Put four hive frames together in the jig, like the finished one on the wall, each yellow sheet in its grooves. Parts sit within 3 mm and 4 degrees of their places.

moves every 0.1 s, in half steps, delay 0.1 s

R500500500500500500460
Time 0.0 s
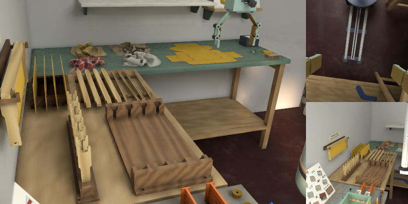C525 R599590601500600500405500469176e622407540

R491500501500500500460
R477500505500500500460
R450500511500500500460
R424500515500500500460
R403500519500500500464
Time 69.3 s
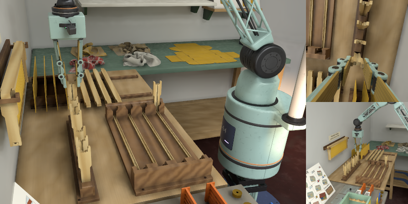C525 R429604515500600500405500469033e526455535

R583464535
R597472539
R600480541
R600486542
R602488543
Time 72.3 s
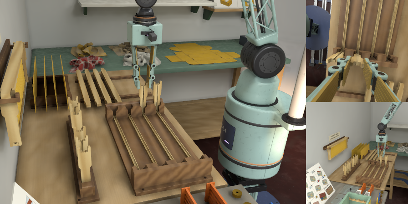C525 R494615541500600500405500469033e563435548

R500504500
hold
hold
R500502500500500500510
hold
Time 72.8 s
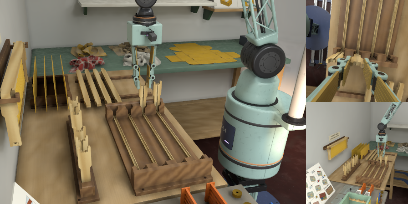C525 R494615540500600500405500469033e563435548

hold
R500498500
R500486500
R500470500
R498446499
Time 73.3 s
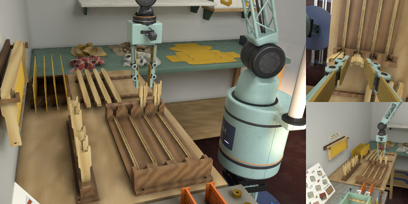C525 R494613541500600500405500469044e564435548

R493428496
R476426484500500500500
R455438469500500500503
R431456455
R417472446
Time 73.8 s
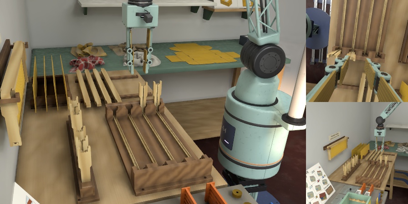C525 R488596536499600500405500469044e575432548

R406490440
R406498438
R406502438
R406506438
R404508440
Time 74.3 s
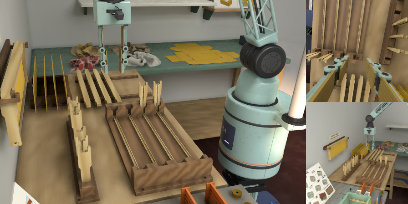C525 R464594521501600501405502470047e558437541

R404512438
R406514438
R408520439
R416530448
R430540457
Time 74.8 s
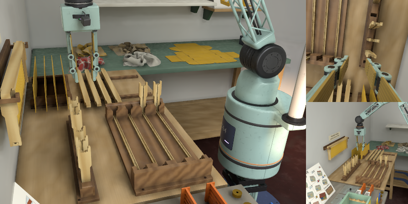C525 R440597506502600501405502469047e537448532

R455540471
R478532484
R495520496
hold
R500502500
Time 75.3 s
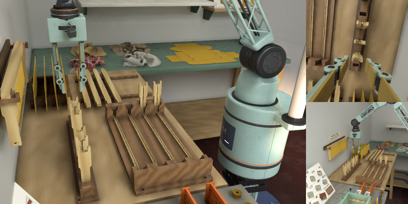C525 R432604501501600500405501469047e526456528

hold
R500502500
R500510500
R500522500
R498536499
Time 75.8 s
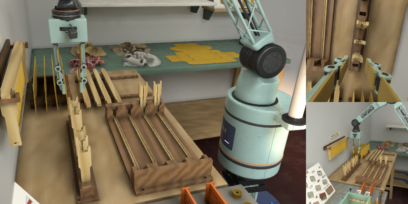C525 R432606501500600500405500469047e526455528

R500544500
R500540500
R500530500
R500516500
R500508500500500500460
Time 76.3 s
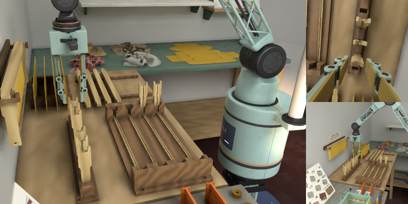C525 R432615501500600500405500469047e522459527

R500504500500500500460
R500502500500500500460
R500502500500500500465
hold
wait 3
R500488500
